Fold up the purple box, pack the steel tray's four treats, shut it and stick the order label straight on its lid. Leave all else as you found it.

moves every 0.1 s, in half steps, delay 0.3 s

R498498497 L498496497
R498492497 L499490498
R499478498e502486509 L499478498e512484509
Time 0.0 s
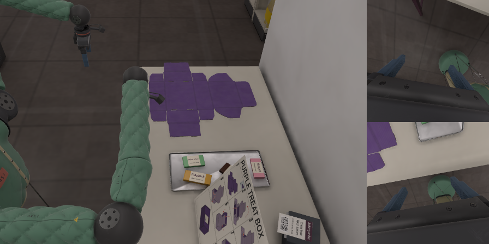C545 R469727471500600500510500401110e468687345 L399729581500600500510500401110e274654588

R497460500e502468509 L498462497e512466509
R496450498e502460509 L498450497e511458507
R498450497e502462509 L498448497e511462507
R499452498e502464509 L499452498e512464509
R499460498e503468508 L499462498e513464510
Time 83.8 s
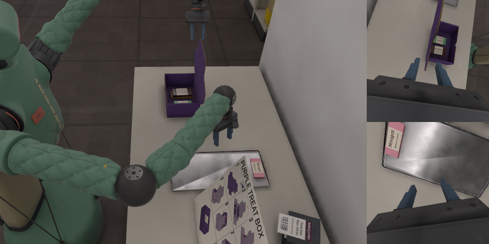C545 R560755474508599485413499451061e474698384 L530713606504583444400500492040e404671671

R579530449500546497500
R554532455499526496500
R524522476498510497500
R505504494
hold
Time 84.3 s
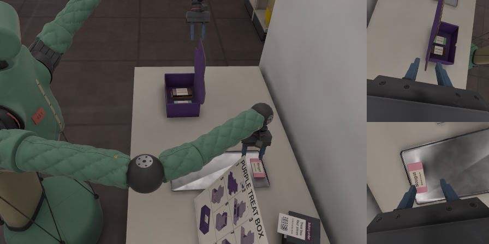C545 R585764459500599483400499495061e478704398 L530713606504583444400500492040e404671671

R497496500
R500500500502500499497
R510512500
R520522502
R517528502
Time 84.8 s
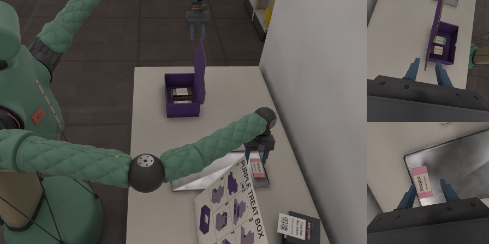C545 R586765458501598482400500497061e478704399 L529713606504583444400500492040e404672671

R508528501
R500520497
R496510498500500500497
R492504499
R487502500
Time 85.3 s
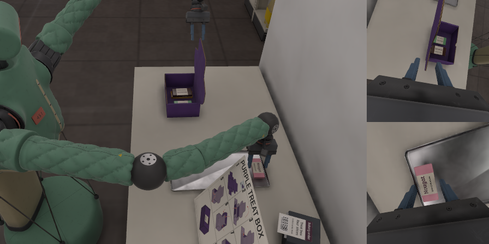C545 R590773459500598483400500497058e480709404 L530713606504583444400500492040e404672671

R489502499
R490504497
hold
hold
hold
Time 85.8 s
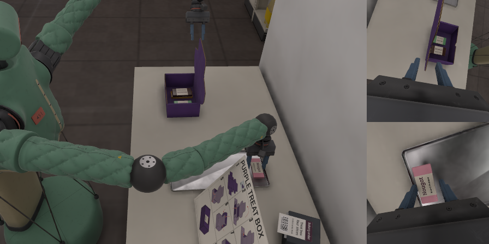C545 R589774459501598482400500497056e479709402 L529713606504583444400500492040e404672671

R496502498501500502497
hold
R496502498498500501497
R496504498498500501497
hold
R495502496500500503497
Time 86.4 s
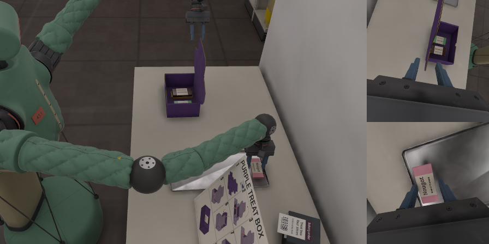C545 R589774459501598483400501497053e479710402 L529713606504583444400500492040e404671671

hold
R495502496500500503497
hold
R498496497500500500497
hold
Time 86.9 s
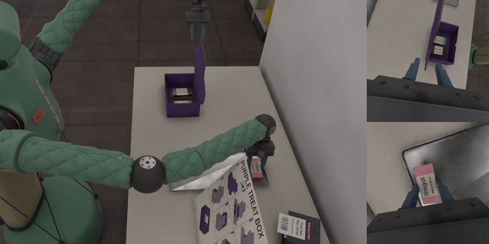C545 R588775459500598482400500497045e479710402 L530713606504583444400500492040e404672671

R497496500500500500497
R497496500
hold
R498496497502500499497
hold
hold
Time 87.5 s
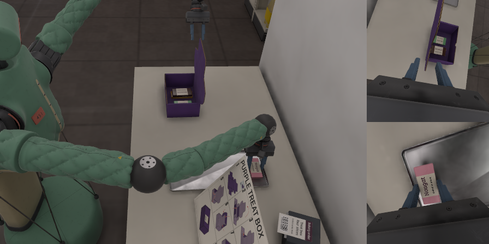C545 R588775459500598482400500497045e479710402 L530713606504583444400500492040e404672671

R487462503e503488520 Le518494491
R471432508500498500500e501472502
R436428522500482500500e492468471
R400446537500466500500e484474447
R384458547500460500500e482480448
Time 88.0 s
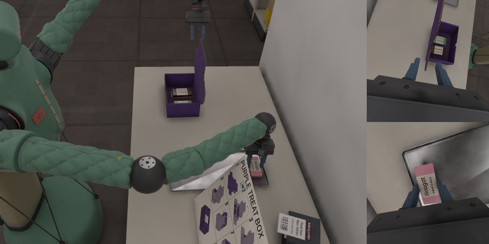C545 R586768460501598482400500496045e478706399 L530713606504583444400500492040e404671671

R381462555501458502500
R385460561500458503500
R388458567500458503500e497486492
R391460575501462502500e501484504
R395458579501462502500e505484516
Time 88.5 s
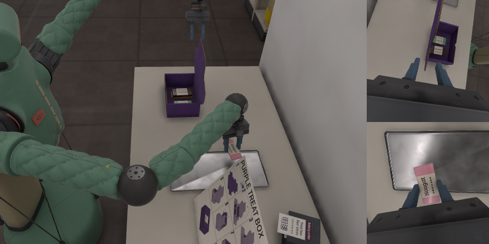C545 R557756473508598484408501461045e473698383 L529713606504583444400500492040e404672671

R403458583501462502500e510484533
R406456591500460503500
R412460596498460501500
R419460604500458500500
R426464613501456502500e521488582
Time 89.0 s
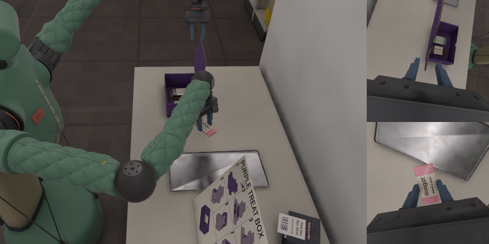C545 R530745495512598487428500431045e473691385 L529713606504583444400500492040e404671671

R438474619501454502500e521490592
R452486624501450502500e521500602
R464500627500446500500e521512608
R480520627500440500500e519528612
R494538619502438499500e515536607
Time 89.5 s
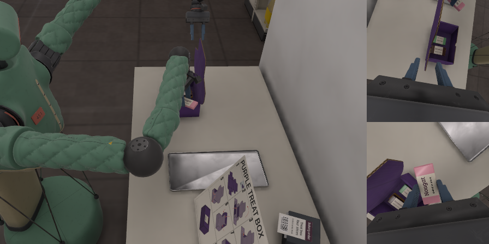C545 R513738526516598493463500407045e478687406 L529713606504583444400500492040e404671671

R503550592502454499500
R508548562502474499500
R506530528
R502508506502498499500
hold
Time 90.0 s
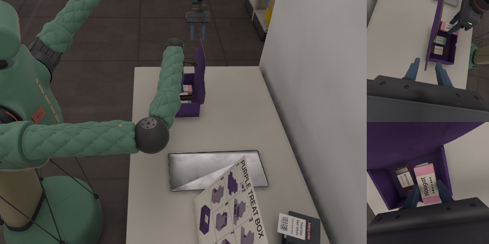C545 R511748554517598500507499400045e481694428 L530713606504583444400500492040e405671671

hold
R506528498
R512560499
R509570498e503546510
R503558498e502536516
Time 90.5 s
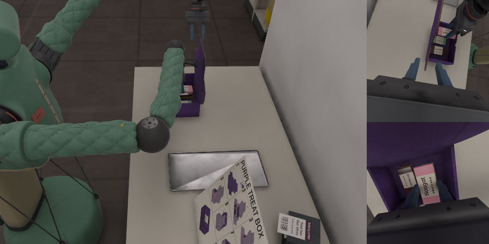C545 R512752555518598501508500400045e482696429 L529713606504583444400500492040e404671671

R499546498e501534512
R498538497e501530512
R498528497
R498526497500500500510
R499512498
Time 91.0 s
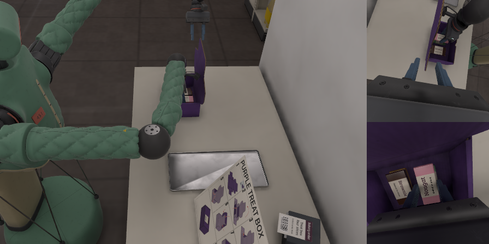C545 R514768555518598501507500400045e482704430 L530713606504583444400500492040e404671671

hold
hold
hold
hold
R493450498
R491404492500498500500
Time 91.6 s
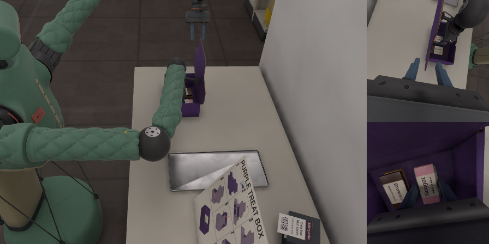C545 R514771555518598501508500400055e482706430 L529713606504583444400500492040e404671671

R500386464500492500500e496448472
R514400431500484500500e494454444 L497500492499500498500
R531412403500468500500e491468413 L500524464489500499500
R540430388501450502475 L501550436479502499500
R544442390500438503500 L502564430484500499500
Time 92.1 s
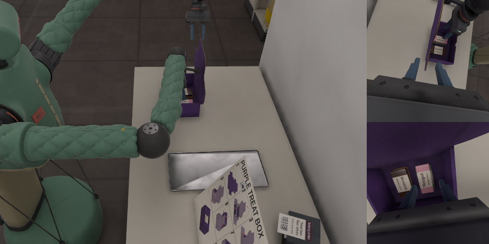C545 R515751548518598502514500401055e481695422 L529714606505582444400500492040e404671671

R544448397498432501500 L500564442494500499484
R541454422499428498500e488504446 L498542461
R538464445499426498500e493508468 L495520481500500500460
R537470469500424500500e499514493 L496504495
R541476481500424500500e505518509
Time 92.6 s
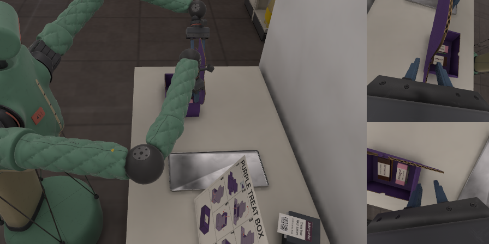C545 R527736521513598511566500425030e477693396 L530729591505576436400500493024e408675671

R547476486500424500500e508518524
R551476488500428500500e511512537
R555482493500438500500
R553488500500452497500
R531492501500474497500
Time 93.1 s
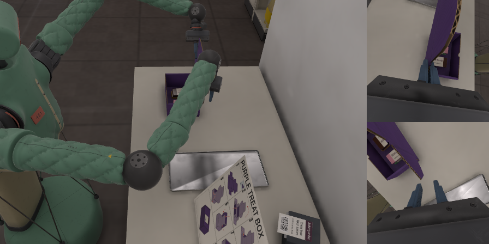C545 R539729515502598517599501485030e477695396 L530729590504576436400499493002e409675670

R507496499499492498500
hold
hold
R496510528
R493522556500502500525
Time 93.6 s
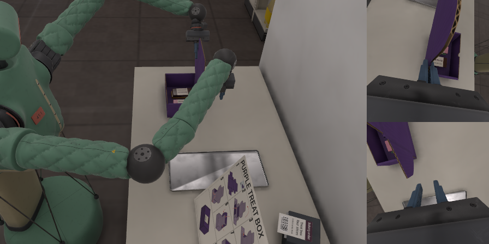C545 R546728515498599517600500508030e478695401 L530729590504576436400499493002e409675670

R480520546e509514544
R467508516502500499540e501510504
R460502503504500499540e499508493
R459498512508500501540e502516499
R455500530517500502540
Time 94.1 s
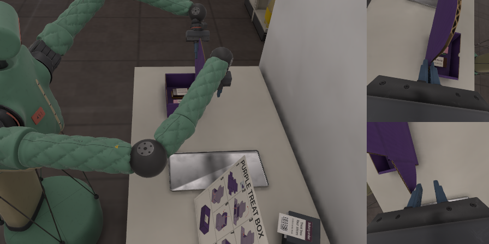C545 R543732524499599517600500507030e479697406 L530729590504576436400499493002e409675670

R455502543531500504523
R461506553545500503500
R471508558554500504495
R488514560558500506500e494614492
R506518556559500505470e491620502
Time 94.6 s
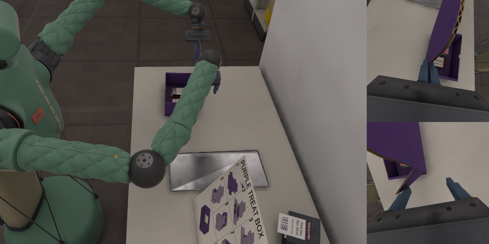C545 R532733532498592538600500507090e479707400 L530729590503576436400500494002e409675670

R512516544551502504500
R509516534538502503461
R503512520521500501500
R502508509507500499468
hold
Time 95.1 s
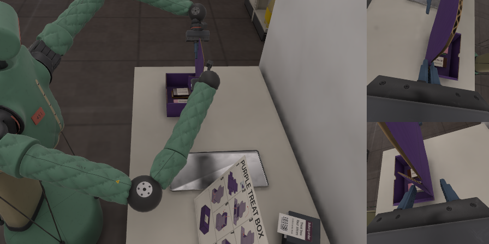C545 R532737546494565575600501507040e476734398 L530729590504576436400500493002e409675670

R499500498500500500497
hold
L498500497500500500517
hold
hold
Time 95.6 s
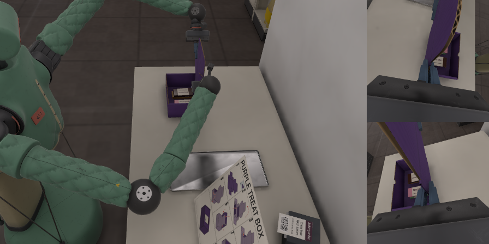C545 R533738547493563578600500508007e476737399 L530729590505576436400500493002e409675670

hold
L496486505502500499500
L498446540507500499500
L502414574518500501505
L531442582538502503500
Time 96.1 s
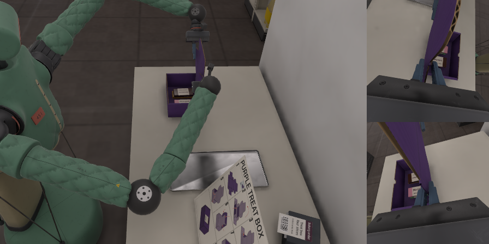C545 R533738547493563578600500508007e476737398 L530729591505577436400500493019e409675671

L560494575555500505510
L551552546562500505500
L514580525556500504525
L483558511535500503500
L467522500513500500530
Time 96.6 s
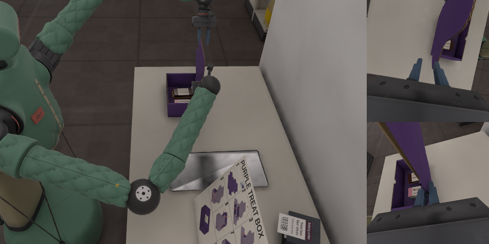C545 R533738547494562578600500508007e476737398 L539724609502595467400500493029e416662662

L460506488500500500500
L459502476494500499515
L462500461483500498500
L462502448469500499500
L469506441456502499500
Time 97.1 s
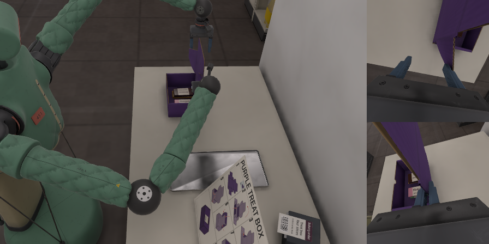C545 R533738547493563578600500508007e476737399 L532732608501598480400500493089e413660663

L478508433446500496495
L498512436442500494500
L514514443442500494470
L517516454451500495500
L511514466463498498460
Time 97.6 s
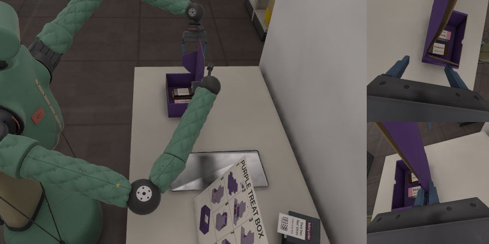C545 R533738547493563578600500508007e476737398 L527735593504582443400500493089e407675671

L506510478479498499465
L501504489493500498468
hold
hold
hold
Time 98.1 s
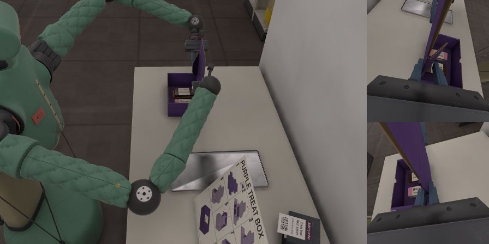C545 R533738547494562578600500508007e476737398 L530739586505562422400500493008e409684672

L498498497500500500497
hold
hold
L498498497501498502528
R497498500
hold
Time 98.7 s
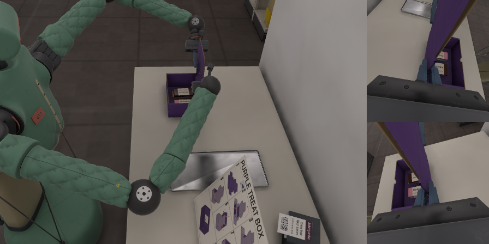C545 R533738547493563578600500508007e476737398 L530739586505562422400500494007e410684672

hold
L493488508502500499520
L488474524507500499500
L486452544518500497511
L491428560533500490500
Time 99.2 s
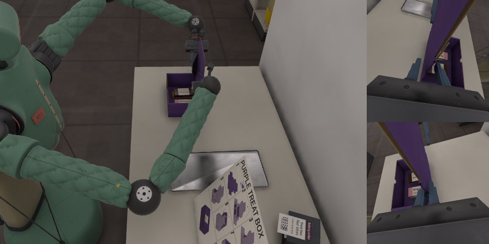C545 R533738547494563578600500508007e476737398 L530739585505563422400500493045e409684672

L499402551540498489514
L507386515536498495500
L514380482540496499500
L517388459548496500500e554388435
L517402441553496500500
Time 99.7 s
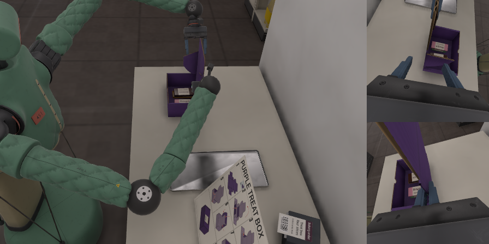C545 R533738547494563578600500508007e475737398 L529722597510578439400507493079e404673672

L518414422556494500500
L524436408553494500500
L536466396547496499500
L541494400534498499500
L538508412517498499500e583484418
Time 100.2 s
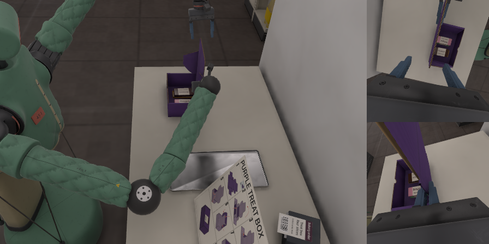C545 R533738547494563578600500508007e476737398 L534696583512597480401511493079e417640650

L528508438e571522458
L511506471
hold
hold
hold
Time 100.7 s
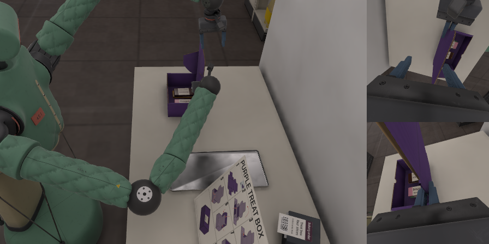C545 R533738547494563578600500508007e476736399 L544696561512599502401512493079e432633632

L499496496
hold
L499496496
hold
hold
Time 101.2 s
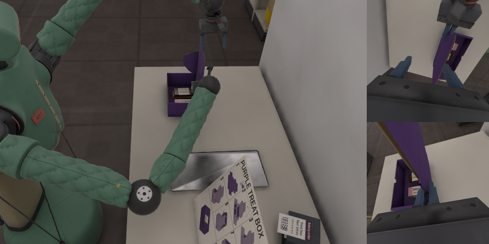C545 R533738547494563578600500508007e476736399 L544695561513599501401513493079e432633632

hold
L500506500500502500500
L502516499498504501500
L499516498498504501500
L493510498
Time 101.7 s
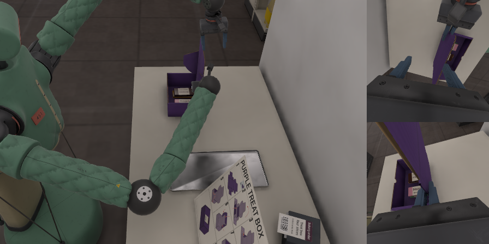C545 R533738547494563578600500508007e476736399 L544696561513599501401513494079e432633632

L482508499
L472512499
L460518498
L452524497
L446532496
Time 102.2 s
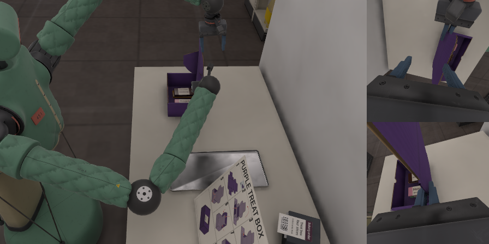C545 R533738547494563578600500508007e476736399 L541698561511599500401511496079e431634634

R500496497500502500540 L446542496
R496488488500504500540 L452556497501500502500
R491478472498506501540 L458566498501500504500
R491460439492504499540 L459576496499500508500
R491452413486502498528e495452451 L458580495500500510490
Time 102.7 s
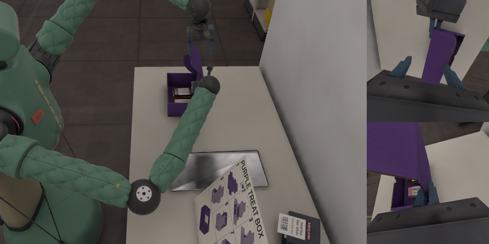C545 R533738547495563578600500507010e476736398 L528707560510600500401510495080e426636640

R494452401478500497500e495438451 L454578496500502503500
R497458401470500498500e494432456 L449570496499500493482
R497462408467500500500 L450566498500500487500
R498470426470500501500 L458558498501500484493
R501484456480500500500 L466552499502500486500
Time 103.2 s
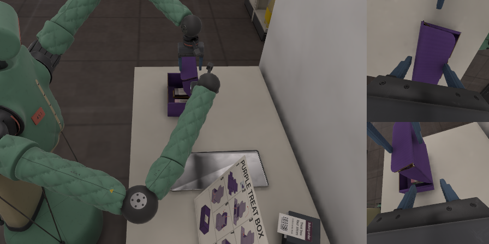C545 R532728525498575566600499504060e473722383 L517728560506600500400506495063e424642646

R501494484 L473548498501500489500e509522511
R500500497 L486530498
L494512499
hold
hold
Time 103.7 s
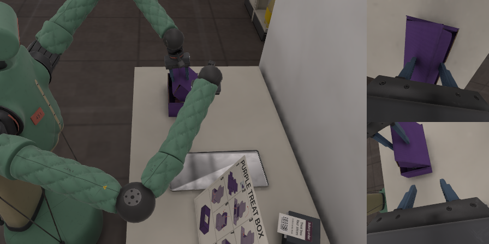C545 R532724515497584554600501504060e472713380 L509740559518598500402518496057e421646651

L499498498
hold
hold
R496496501
hold
hold
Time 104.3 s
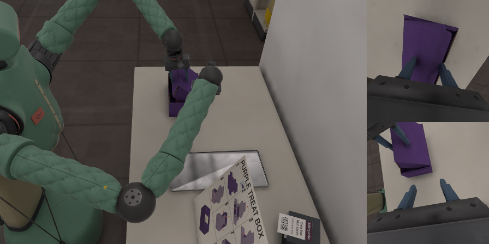C545 R532724515497584554600501504060e472713380 L509741559517598500402517496057e421646651

R498498497
hold
R482500476494500499460 L498504497500500500497
R452504441486500498460 L498514497
R430508413479500499460e471480434 L494522495501500502497
R419510399476500498460 L489528496
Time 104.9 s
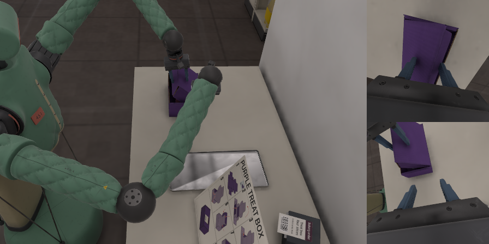C545 R530725513497585553600500504060e472713378 L509741559518598500402518496056e421646651

R416510398476498498472 L486530498
R417508400477498500500 L487528500
R416510398480500500500e451484424 L482528499499500506521
R415510397480500500500 L474526500500500513500
R413508395480500500500 L473522498499500518524
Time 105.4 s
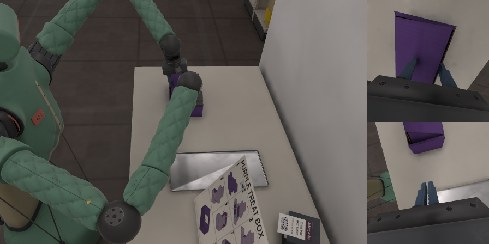C545 R510728488499594535600499505000e461708357 L506748559518598500402518496054e422649651

R412510396480500500500 L482520499500500520500
R415508397480500500500 L489516499501500517500
R415508397478500502500e436488433 L494514499500500513500
R416506398477500500500e434484438 L497512500499500508500
R416506398476498501500e431488437 L497514500
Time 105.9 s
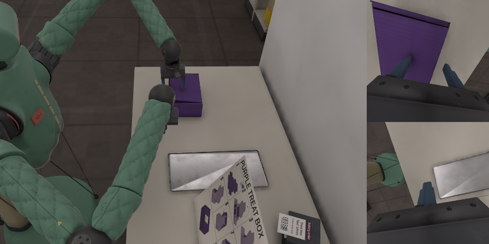C545 R487731461500598518600499504000e444705336 L501754559504600500400504496080e426650650

R426504408480498500500 L499512498
R440502425488500501500 L497512500
R462502451 L497500500
R483500478498500501500 L497480500
L495448506
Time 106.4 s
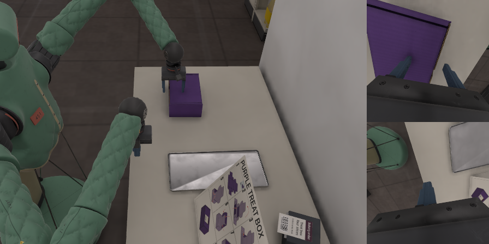C545 R467733436501600501600499505000e425701320 L501756559502600500400502496080e428651649

L488416520
L473414541500500500470
L459434565e435520550
L453452580e427540562
L453460587e426548558
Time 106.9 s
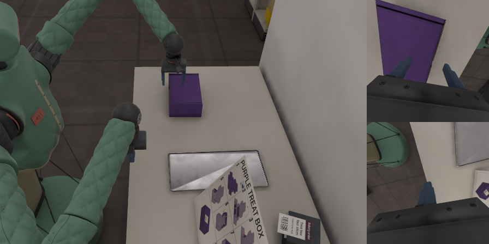C545 R465733433500600500600500505000e422702318 L499742563501600500400500496080e418649654

L454464581e429550552
L460468569501500502500e440550544
L473478546
L488488520
L497494502
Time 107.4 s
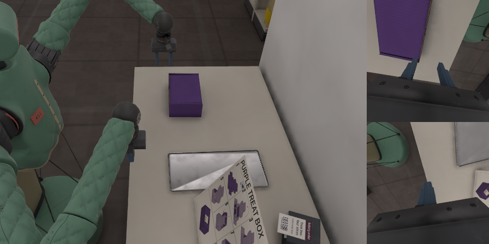C545 R465733434500600500600500505000e422702318 L487732584500600499400500496050e396663671

hold
hold
hold
hold
L496496501
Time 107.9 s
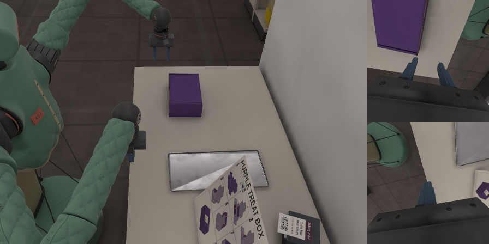C545 R465733434500600500600500505000e422702318 L486731587500600500400500496050e393665673

L496496501
hold
hold
hold
hold
L497496500
